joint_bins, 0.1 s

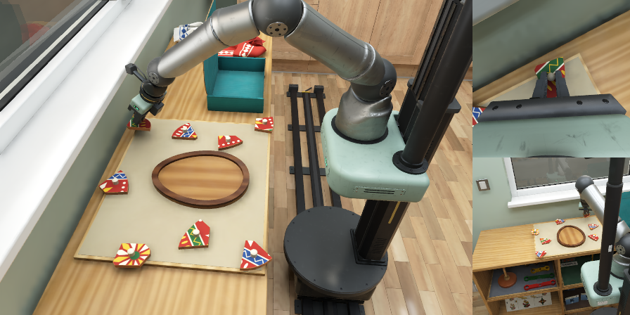R joints -32 50 -39 93 36 20 2, 711 7 74, 48 -20 -85, -38 -92 0, 15. Torso joints 452. Base. Camera 334 895 739, 6 -74 -67, -100 -9 0

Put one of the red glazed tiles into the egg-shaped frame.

145 116 153 137 125 118 99 0 128 128 128 128
